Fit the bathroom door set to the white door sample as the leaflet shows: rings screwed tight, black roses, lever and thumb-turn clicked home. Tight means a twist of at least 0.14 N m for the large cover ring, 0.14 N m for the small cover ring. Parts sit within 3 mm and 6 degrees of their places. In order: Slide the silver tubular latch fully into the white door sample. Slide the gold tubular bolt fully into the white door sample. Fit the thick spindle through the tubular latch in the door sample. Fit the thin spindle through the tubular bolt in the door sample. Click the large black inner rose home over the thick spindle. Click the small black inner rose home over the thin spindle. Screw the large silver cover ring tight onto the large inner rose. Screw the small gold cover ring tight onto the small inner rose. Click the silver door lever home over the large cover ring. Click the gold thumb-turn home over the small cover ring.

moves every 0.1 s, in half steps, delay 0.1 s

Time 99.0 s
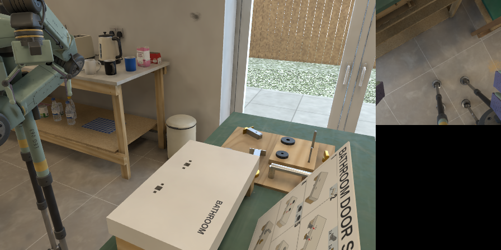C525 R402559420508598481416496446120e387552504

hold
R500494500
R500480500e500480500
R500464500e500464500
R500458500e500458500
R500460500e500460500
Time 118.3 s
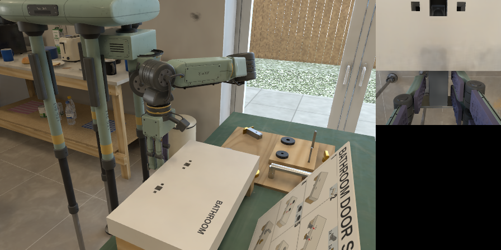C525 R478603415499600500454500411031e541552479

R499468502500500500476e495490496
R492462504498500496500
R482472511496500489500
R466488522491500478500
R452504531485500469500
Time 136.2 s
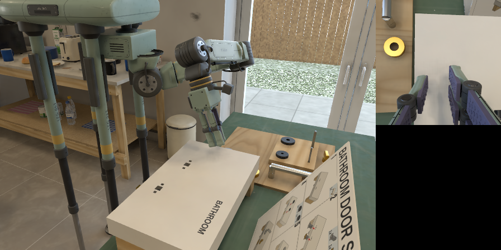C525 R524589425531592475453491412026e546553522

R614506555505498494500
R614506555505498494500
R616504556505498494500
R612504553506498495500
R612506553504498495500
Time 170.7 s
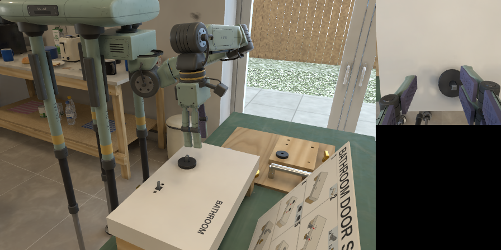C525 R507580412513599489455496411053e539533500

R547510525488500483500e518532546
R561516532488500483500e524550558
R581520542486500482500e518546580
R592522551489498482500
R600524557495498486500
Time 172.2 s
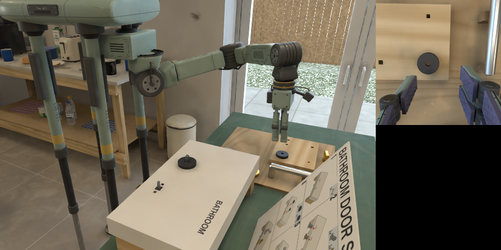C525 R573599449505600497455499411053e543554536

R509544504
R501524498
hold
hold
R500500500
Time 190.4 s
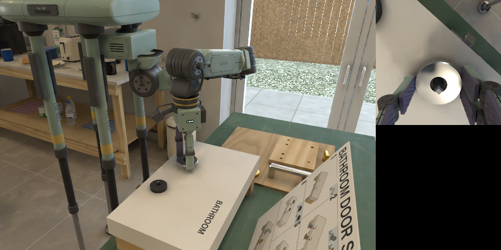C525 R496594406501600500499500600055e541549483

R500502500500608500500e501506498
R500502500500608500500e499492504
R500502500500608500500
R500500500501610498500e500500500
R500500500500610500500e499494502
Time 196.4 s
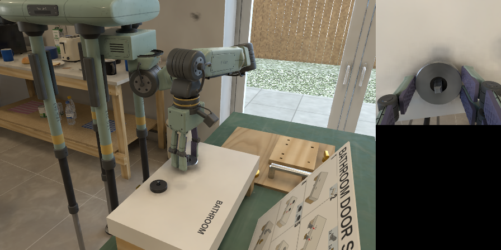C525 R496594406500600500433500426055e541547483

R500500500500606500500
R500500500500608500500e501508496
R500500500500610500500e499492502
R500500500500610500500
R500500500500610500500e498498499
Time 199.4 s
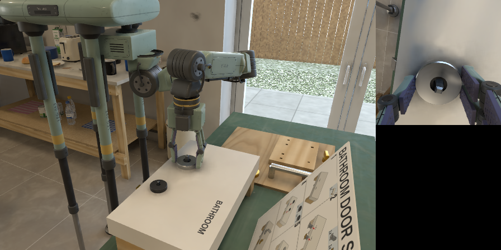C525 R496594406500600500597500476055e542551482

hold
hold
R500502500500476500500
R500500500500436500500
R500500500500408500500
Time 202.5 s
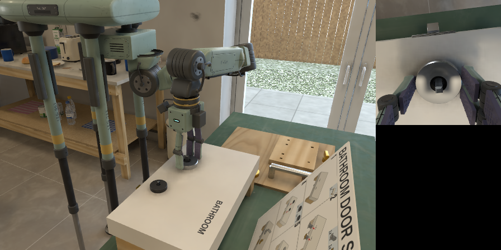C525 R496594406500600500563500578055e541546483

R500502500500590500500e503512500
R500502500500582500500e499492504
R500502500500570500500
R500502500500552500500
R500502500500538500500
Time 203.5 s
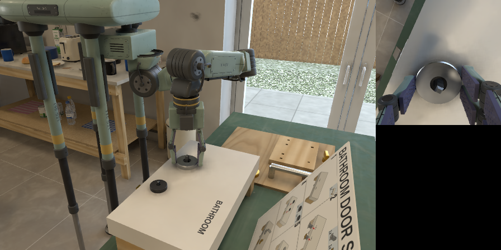C525 R496594406500600500600500501055e542550482

hold
hold
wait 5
R500502500
hold
hold
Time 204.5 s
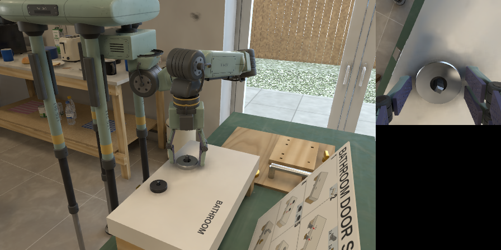C525 R496594406500600500600500500066e542550482

hold
R500476500500500500495
R502452501500498500500
R508436503495490496500
R517434508492482491500
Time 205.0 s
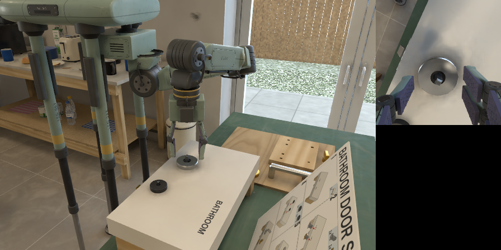C525 R497587406500600499600500502061e541548482

R526452512485470486500
R535476516479456485500
R545496521472448484500
R551508523468442486500
R555514526467438491500
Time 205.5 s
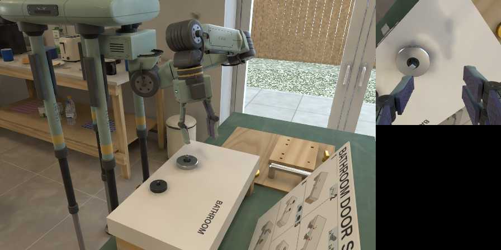C525 R506579410517597483591491539061e541539494

R557514527468436496500
R556514529473434503500
R556516529477434508500
R559516528479434515500
R557516530482436517500
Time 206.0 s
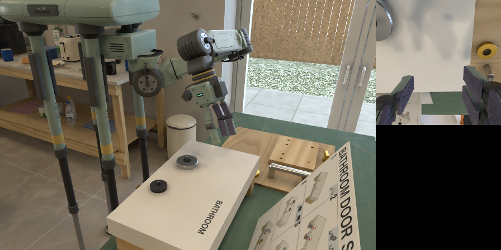C525 R521583418531591473550508586061e542539513

R557516530487434520500
R556516529489434524500
R548514526495440526500
R544514525500446527500
R531510518503460522500
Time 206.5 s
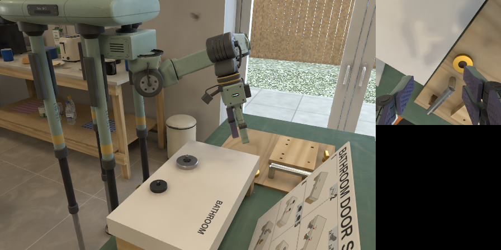C525 R536587426523595482490521597061e543543523

R522506514505470516500
R520508513506474515500
R522516514507472518500
R526536515510466520500
R528558516510464520500
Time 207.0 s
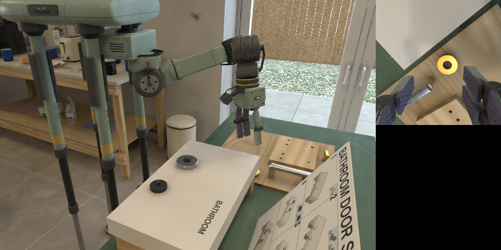C525 R544593430508600494454509588061e544546523

R522578511509472514500
R514588508506484509500
R505574504502492504500
R500552503
R500526500
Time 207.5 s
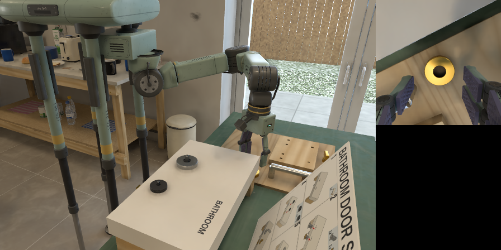C525 R547611432500600500440500580061e546554523

R500506500
hold
hold
R500516500
R500532500503500500500
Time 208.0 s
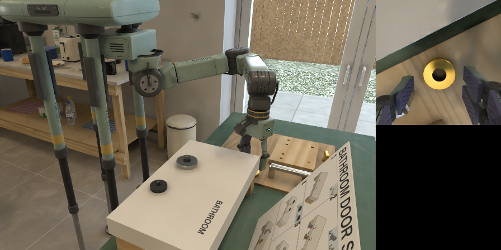C525 R547615432500600499441501580061e546556523

R500536500
R500530500
R499518502
hold
hold
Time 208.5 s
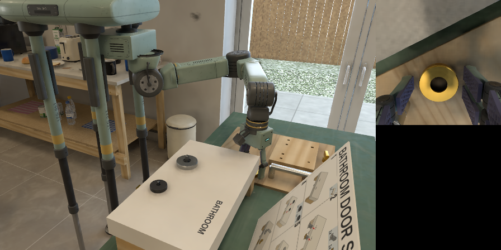C525 R547621433500600501441500580061e547559522

R500498500500500500484
hold
hold
hold
hold
R500500500500500500496
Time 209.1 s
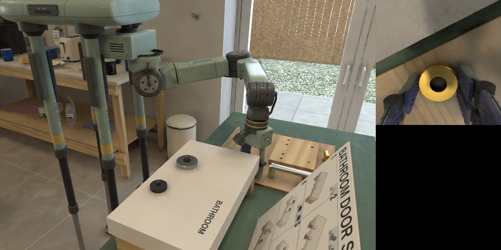C525 R547621433500600501441500580047e547559523

hold
hold
R500478500
R500452500
R500422500
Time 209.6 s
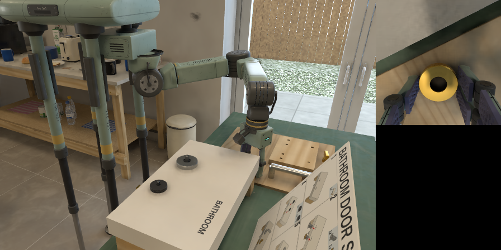C525 R547617432500600501441500580046e546556523

R500402497500498500500
R495390494497492498500
R486390489495482494500
R474408481488470489500e485450494
R467434473485460486500
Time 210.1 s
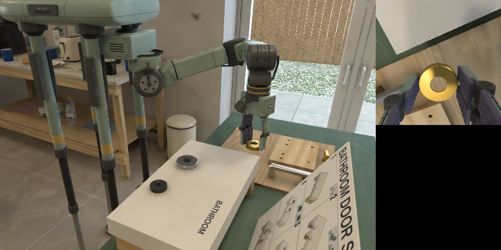C525 R545590431504600497433505574046e543542522

R469464472484458488500
R470482473483462490500
R475494479483468492500e500500497
R479498485486474495500e510522493
R475502479484470495500e506512489
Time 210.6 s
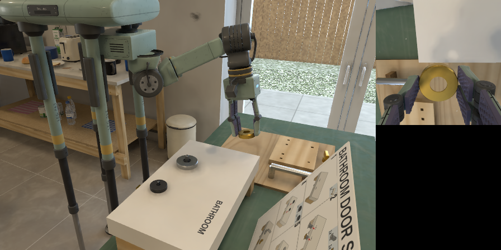C525 R538582424517598487414521547046e541537521

R466502472481460496500e499494484
R456502465475448497500e507508470
R451500459472442501500e507508460
R446502455470436507500e499492457
R445502457472436511500e501500448
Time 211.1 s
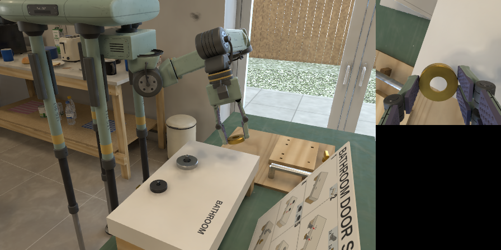C525 R527583416527593476404528503046e542539514

R444502458472436517500e505518436
R443502456473436520500e500512436
R445502457476436522500
R442502457478436523500
R444502458481438526500
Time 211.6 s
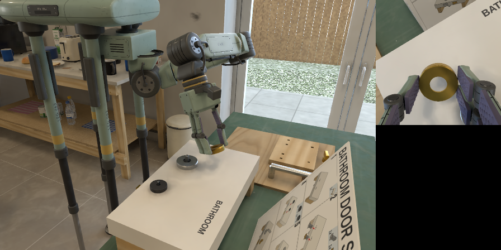C525 R512584404529591471419507442046e542539498

R444502458486436529500
R444502458492436531500
R444502458496436532500
R447504461502436531500
R446502462507436530500e471504429
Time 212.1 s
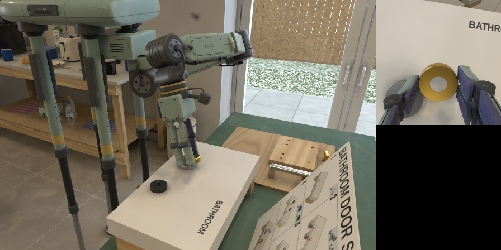C525 R496584392521595477468484407046e536536480

R447502463511440528500e468508429
R451502466514442525500
R459504472515450521500
R469504477511462516500
R479516485506476509500
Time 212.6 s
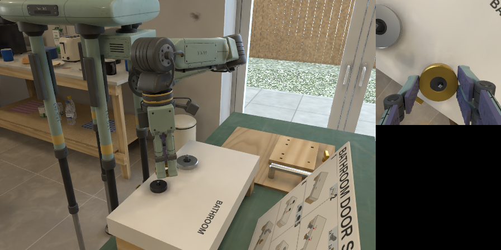C525 R482585382503600497530496405046e526538460

R490524493504488505500
R497516498
R500506500500498500500
hold
hold
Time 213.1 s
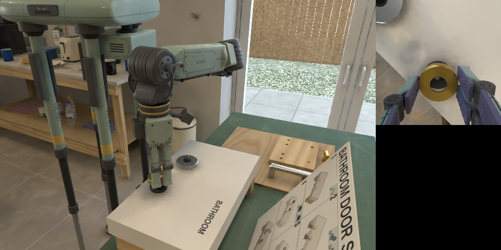C525 R480589381500600499538499408046e526539458

R500508500
R500516500
R500516500
R500514500
R500514500
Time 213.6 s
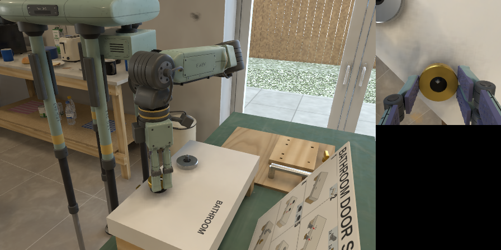C525 R480591381500600499538499408046e526540458

R500512500503508500500
R500508500503546500500
R500502500500586500500
R500502500500606500500
R500502500500608500500e504530491
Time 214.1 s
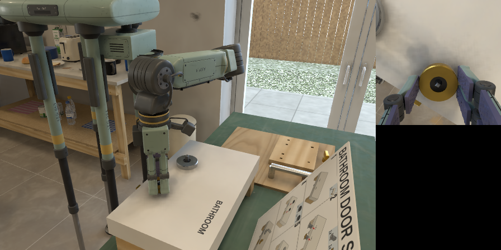C525 R480594381500600500495500400046e527544457

R500502500500608500500
R500502500500608500500
R500502500500612500500
R500502500500610500500
R500502500500608500500e500494503
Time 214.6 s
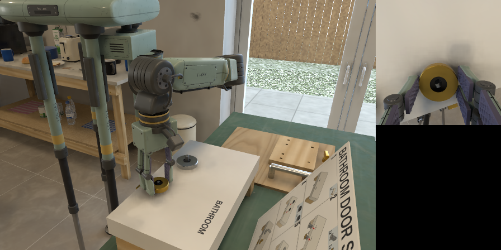C525 R480594381500600500411500454046e528551456

R500502500500608500500
R500502500500610500500
R500502500500608500500e500500500
R500502500500608500500e499488504
R500502500498610499500
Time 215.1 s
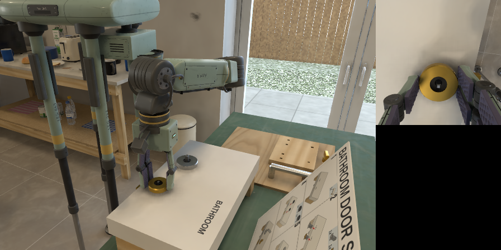C525 R480594381500600500410500543046e528550456

R500502500500608500500
R500500500500610500500e502502501
R500500500498608499500e499490502
R500500500498610499500
R500500500500610500500
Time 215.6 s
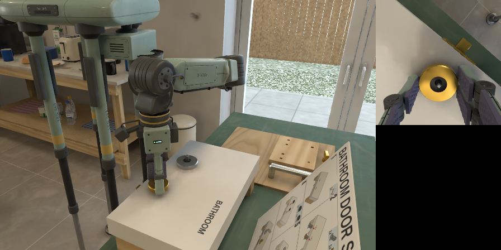C525 R480594381500600500501500600046e528550456

R500500500500608500500e499492502
R500500500500608500500
R500500500498608499500
R500500500498612499500e501508498
R500500500500610500500e498486503
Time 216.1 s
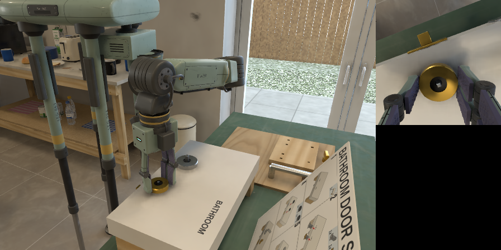C525 R480594381500600500586501551046e528551456

R500500500500610500500
R500500500500602500500
R500500500500562500500
R500500500500524500500
hold
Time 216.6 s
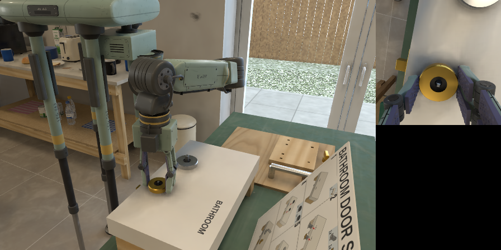C525 R480594381499600500597501475046e528551455

hold
R500500500500500500510
R500500500500500500509
hold
hold
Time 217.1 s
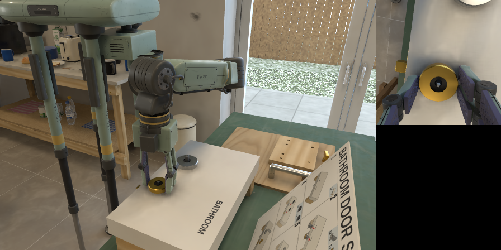C525 R480594381500600500596500473054e528551455

R500500500500492500500
R500500500500454500500
R500500500500412500500
R500500500500394500500
R500500500500392500500
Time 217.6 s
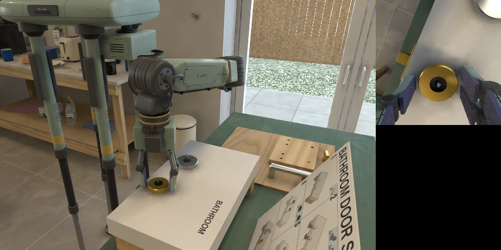C525 R480594381500600500600500507056e527550456

R502500501500390500500
R500500500500392500500
R500500500500394500500
R500500500499392502500e496470509
R502500501499390502500
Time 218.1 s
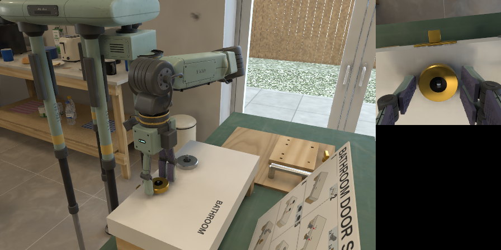C525 R480594381500600500536500593056e526542458

R500498500500392500500e498488503
R500500500500390500500e498502496
R498500499500390500500
R500500500500392500500e500504497
R500498500499390502500
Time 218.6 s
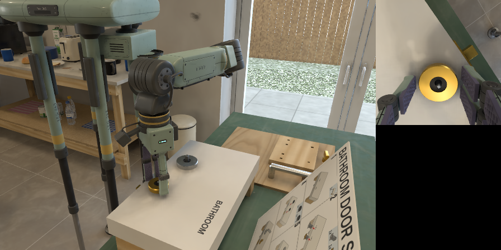C525 R480594381500600500447500585056e526539459

R500500500499392502500e500496503
R500500500500390500500e501506498
R500500500500390500500
R500502500500390500500e497492500
R500500500500392500500e500504497
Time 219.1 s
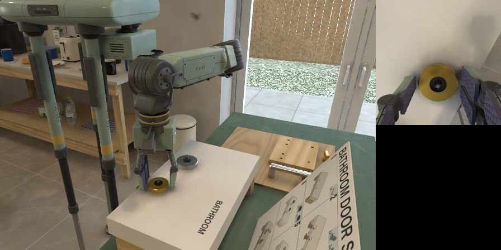C525 R480594381500600499400500497056e526539459

R500500500500392500500
R500500500500390500500e500502500
R500498500500392500500e502508497
R500500500500392500500
R500500500500392500500e500502500
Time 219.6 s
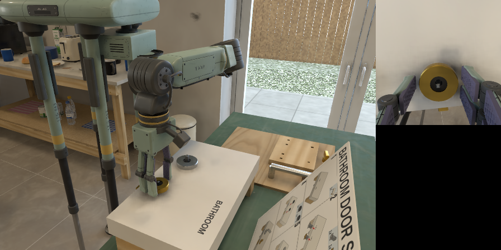C525 R480594381501600500452500412056e526540458

R500500500499392502500e503506500
R500502500499400502500
R500500500500436500500
R500498500500478500500
R500500500
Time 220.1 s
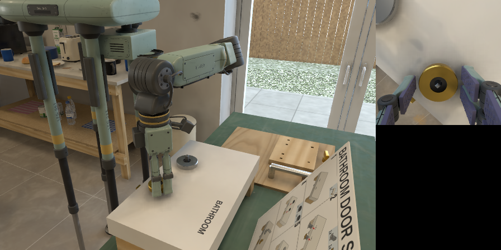C525 R480594381500600500537500407056e525538459

R500500500500500500489
R500500500
hold
hold
R500500500500508500500
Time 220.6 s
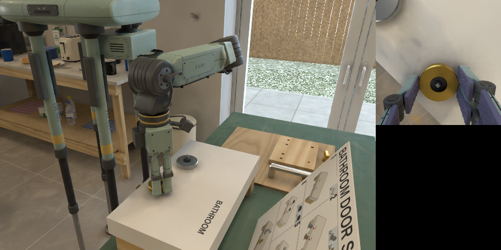C525 R480594381500600500539500408047e525537459

R500500500500546500500
R500500500500588500497
R500500500500606500500
R500500500500610500500
R500500500500608500500e506530492
